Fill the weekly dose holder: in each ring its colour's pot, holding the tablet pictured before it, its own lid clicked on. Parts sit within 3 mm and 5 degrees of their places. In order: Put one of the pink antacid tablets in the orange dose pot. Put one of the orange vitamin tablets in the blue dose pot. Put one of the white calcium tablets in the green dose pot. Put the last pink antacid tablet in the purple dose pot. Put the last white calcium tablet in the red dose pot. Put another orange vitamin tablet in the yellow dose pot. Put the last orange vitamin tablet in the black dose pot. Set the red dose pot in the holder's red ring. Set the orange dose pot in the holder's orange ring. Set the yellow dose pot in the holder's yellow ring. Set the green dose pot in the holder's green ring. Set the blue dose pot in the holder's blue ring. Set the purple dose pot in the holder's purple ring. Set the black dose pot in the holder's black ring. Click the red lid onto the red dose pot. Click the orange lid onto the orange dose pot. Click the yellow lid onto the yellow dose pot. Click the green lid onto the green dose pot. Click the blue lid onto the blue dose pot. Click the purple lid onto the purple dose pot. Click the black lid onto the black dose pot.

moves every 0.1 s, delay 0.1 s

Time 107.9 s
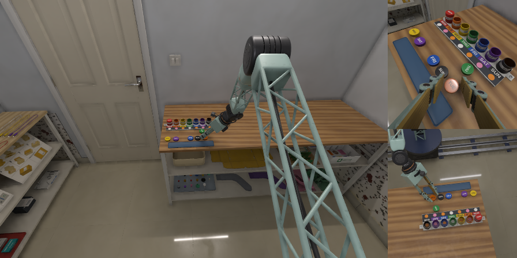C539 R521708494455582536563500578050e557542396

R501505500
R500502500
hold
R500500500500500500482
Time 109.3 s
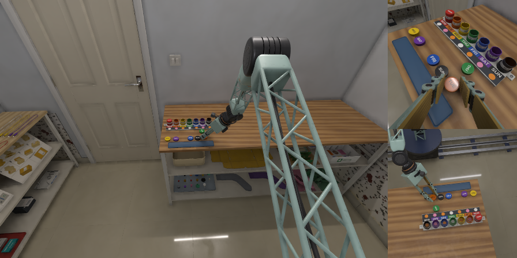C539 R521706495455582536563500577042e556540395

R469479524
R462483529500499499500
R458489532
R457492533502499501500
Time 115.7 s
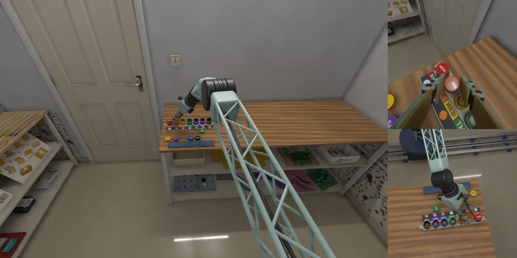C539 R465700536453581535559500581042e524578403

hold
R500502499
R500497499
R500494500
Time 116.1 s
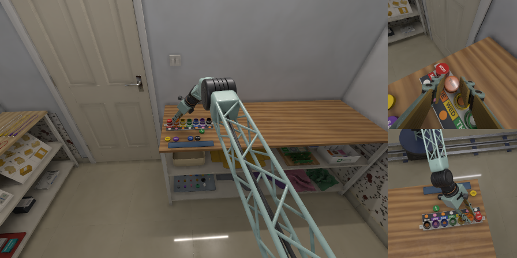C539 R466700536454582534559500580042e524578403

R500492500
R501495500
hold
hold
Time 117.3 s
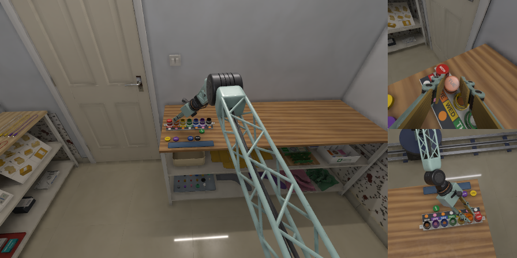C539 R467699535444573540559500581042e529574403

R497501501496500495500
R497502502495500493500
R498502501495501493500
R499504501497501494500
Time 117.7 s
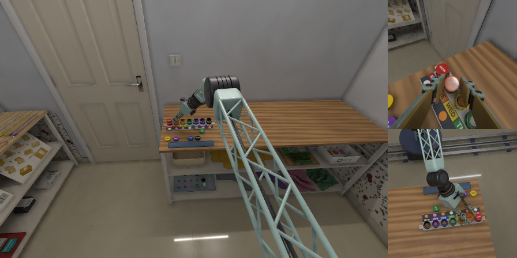C539 R466700536450579535559501581042e525578403

R500505500
R501506500500500499500
R501506499
hold
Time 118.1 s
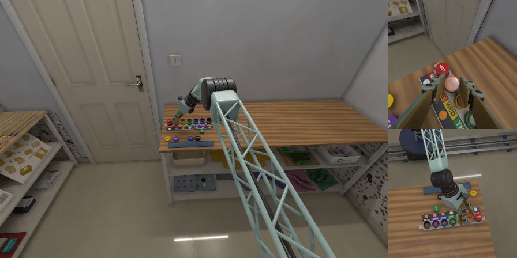C539 R466700536453581535559500581042e524579403

hold
R500501499
R500497499
R500494500
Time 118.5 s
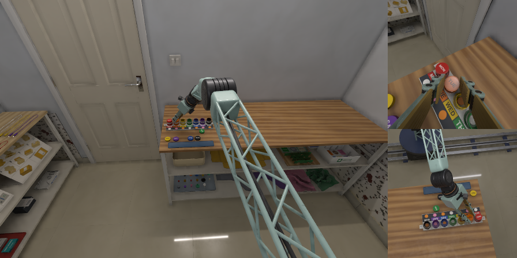C539 R466700536454582534559500581042e524578403

R500492501
hold
R500499500
hold
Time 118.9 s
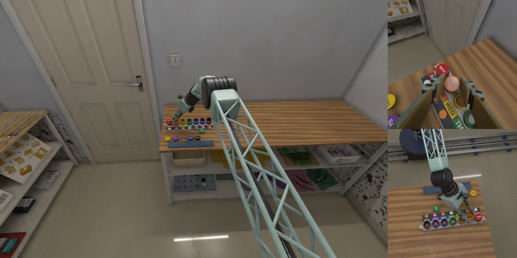C539 R466698536454582534559500581042e524577403

hold
R501500499503500505500
R502502498506500509500
R504502498507500510500
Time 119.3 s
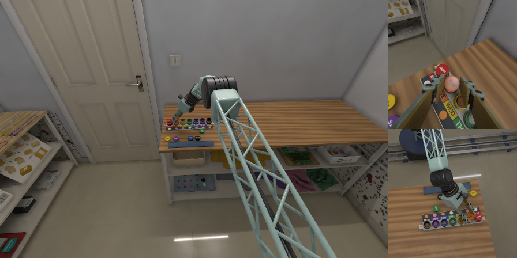C539 R466698536450579536559500581042e526574403

R503503499504500506500
R501504500
R499503501499500499500
R498502501498500497500
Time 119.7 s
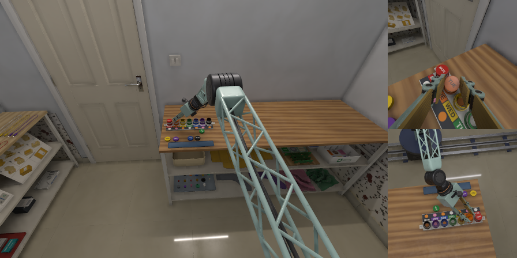C539 R467699536445573540559500581042e528574403

R497500501496500495500
R496502502495500493500
R498503501495500493500
R500504501497500494500
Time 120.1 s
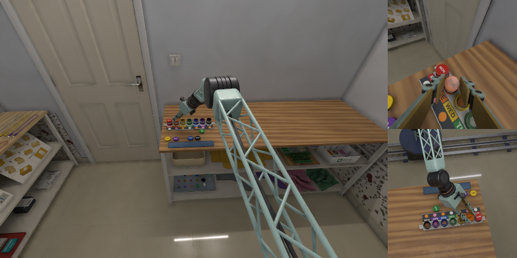C539 R465700536451580535559501581042e525579403

R500503501
R500503501
R500503500
hold
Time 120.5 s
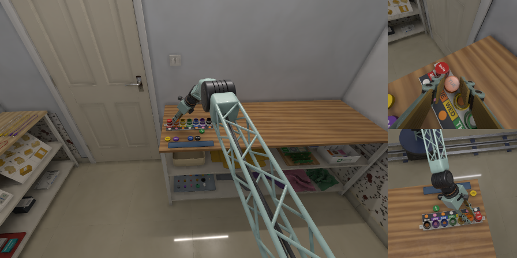C539 R465701536454582534559500581042e524581403

hold
R499501500498499498500
R499501501496499496510
R500501501497499497505
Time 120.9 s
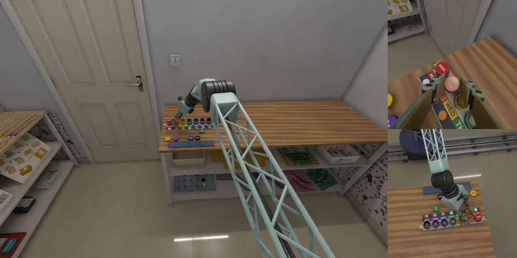C539 R465701536455583532558500581042e523584404

hold
R500500500500500500500
R499498501
R499488500
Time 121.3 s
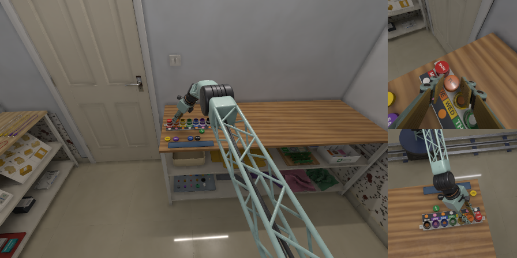C539 R466701537456585530558501582047e523585404

R500480500
R498484501502501502500
R498497502504502504500
hold
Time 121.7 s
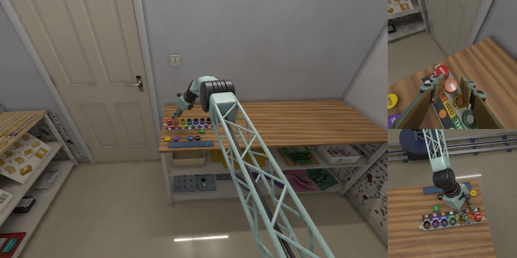C539 R465696537455583532559500581047e523578403

R500499500
hold
R500501499500500500479
hold
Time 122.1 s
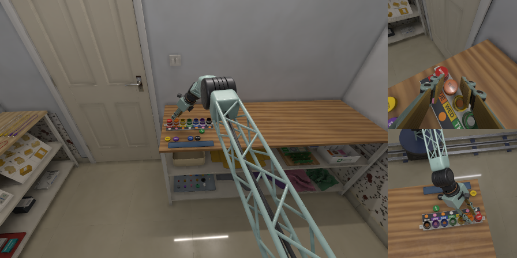C539 R465696537454582534559500581047e523577403

R500500500
hold
hold
hold
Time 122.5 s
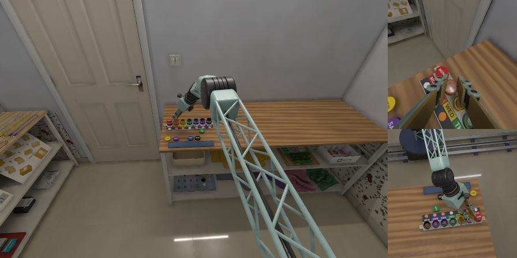C539 R465696537454582534559500581026e523577403

R500501500
R500506500
R500511500
R500514500
R500515499
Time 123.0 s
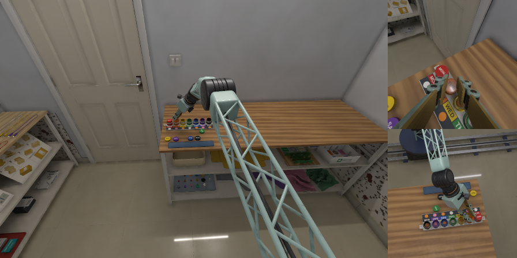C539 R465698537454582534559500581026e523579403

R500519500
R500521500
R499516500
R499509500
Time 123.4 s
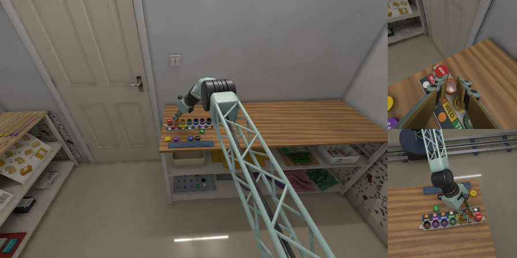C539 R465699538453581535559500581026e523580404

R499500500
R499493500
R500492500
R500494500
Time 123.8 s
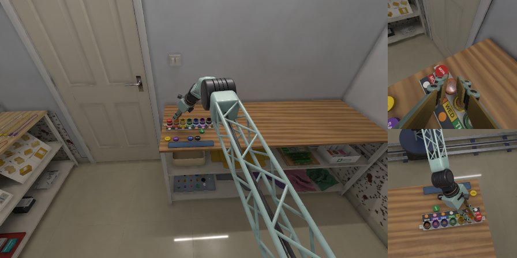C539 R465697537454582534559500581026e523577403

hold
hold
R500495498
R498491493500500500524
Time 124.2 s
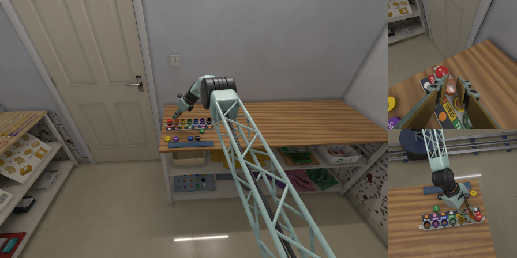C539 R465696537454582534559500581026e523576403

R495491481
R491496468
R488502457
R487506451
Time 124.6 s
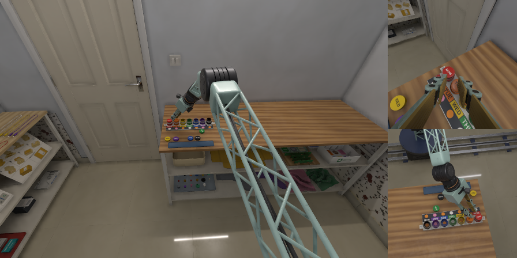C539 R462693527453581535560499580046e520559398

R487509450
R487510450
R486512453
R487512457
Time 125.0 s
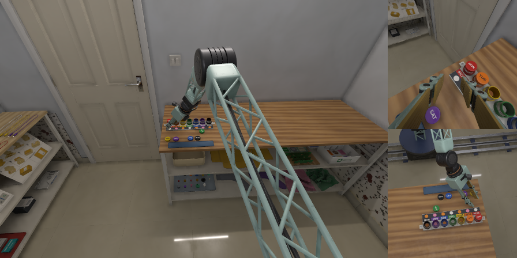C539 R456697505454581536560498580050e515545392

R490512464
R492511473
R495510484
R497509493
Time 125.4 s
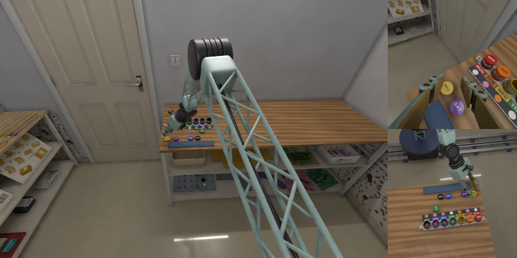C539 R453702491454581536560499580050e511542390

R499506497498499500500
hold
hold
hold
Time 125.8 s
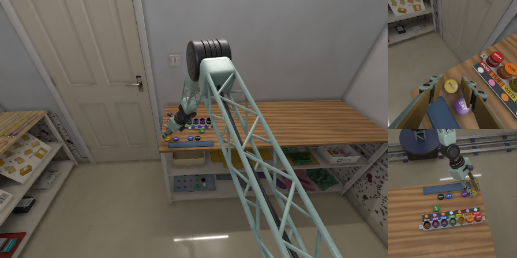C539 R452704490454582534559500581050e511543390

R500504500
R500508500
R500511500
R501510500
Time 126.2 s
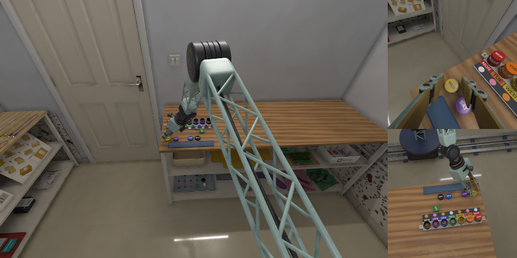C539 R452707490454582534559500581050e511545391

R501507500
R500505500
hold
hold
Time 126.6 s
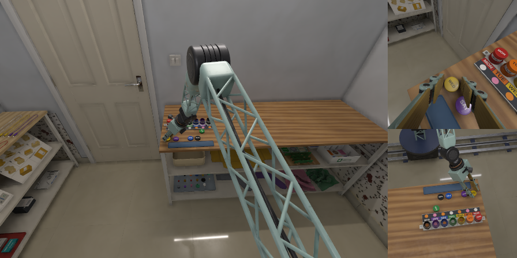C539 R452709490454582534559500581050e511547392

hold
R500500500500500500482
hold
hold
hold
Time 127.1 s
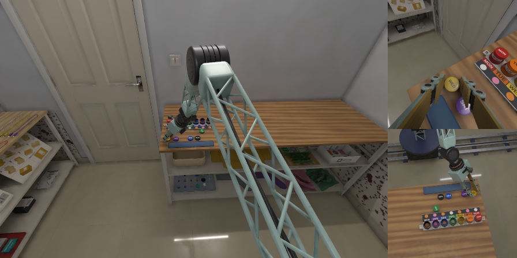C539 R452709490454582534559500581042e511547392

R501498500
R501493502
R505488509
R510484518
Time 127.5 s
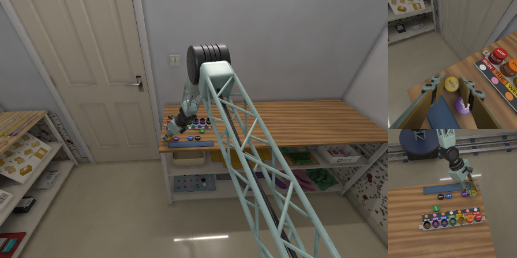C539 R453707491454582534559500581042e512546392

R516483528
R520483537
R522485542501500501500
R523487543
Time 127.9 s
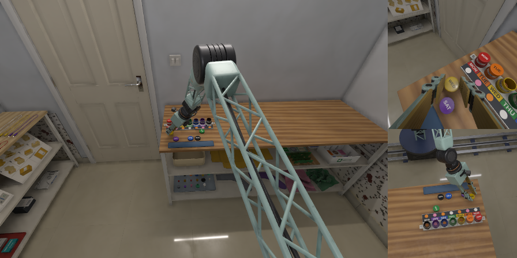C539 R460700504454583533559501581042e519549395

R522487543
R522488543
R522490542
R520492540
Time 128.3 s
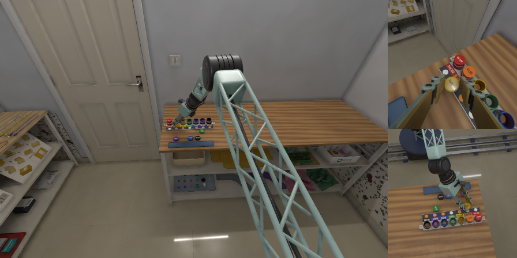C539 R470695523454583532558501581042e527561400

R517496535
R513502527
R508506518
R503507510
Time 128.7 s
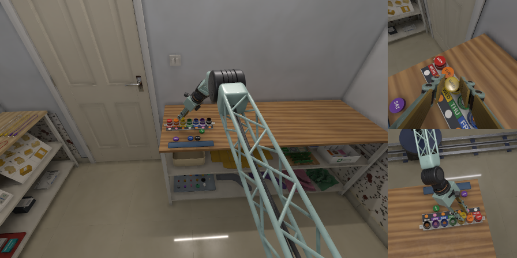C539 R478694536454583532559501581042e531574403

R500506503
hold
hold
hold
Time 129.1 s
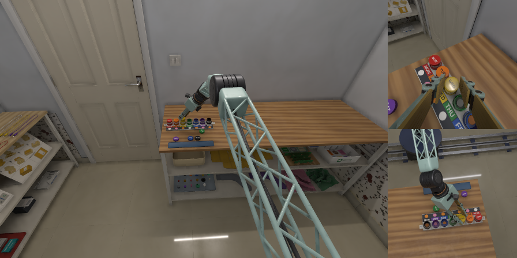C539 R478696538453581534559500581042e532575404

hold
R501501498503500504500
R504502496506500509500
R507503496507500511500
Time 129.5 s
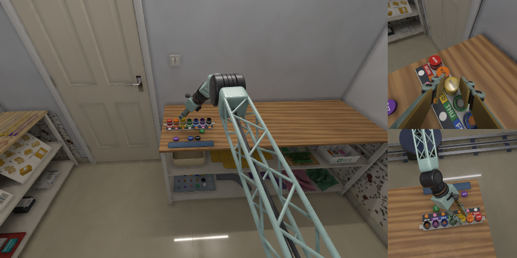C539 R479696537451579537559500581042e534572403

R505505498
R501506500501499502500
R498503501
R496501502499500498500
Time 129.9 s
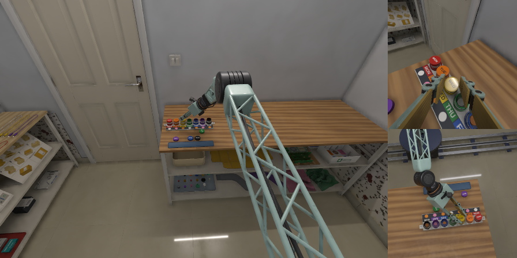C539 R480698536444573540559500581042e537573404

R496501502497501496500
R497501502496501494500
R499500502497500494500
R499501501497500495500
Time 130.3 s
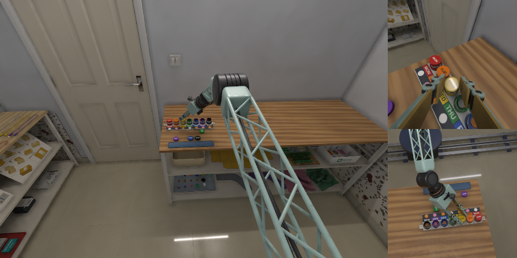C539 R479699537448577537559501581042e534574404

R499503500497500496500
R499504500498500497500
R500504500499500498500
R500503500
